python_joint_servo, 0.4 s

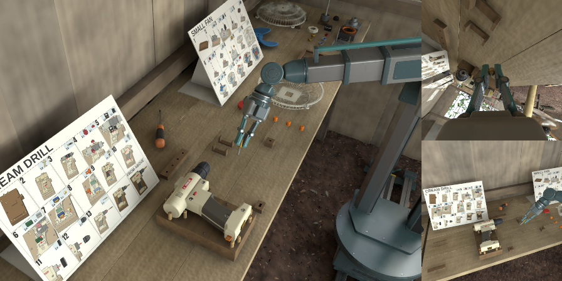R joints 64 79 87 87 34 -62 67, 454 -583 74, 59 -9 -80, -47 77 -43, 11. Torso joints 703. Base. Camera 1345 -275 920, -67 -31 -67, -46 89 5
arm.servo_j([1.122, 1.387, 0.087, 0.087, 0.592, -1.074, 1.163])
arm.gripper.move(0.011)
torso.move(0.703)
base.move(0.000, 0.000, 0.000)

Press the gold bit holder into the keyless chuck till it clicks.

arm.servo_j([1.159, 1.314, 0.118, 0.118, 1.057, -1.084, 1.387])
arm.gripper.move(0.000)
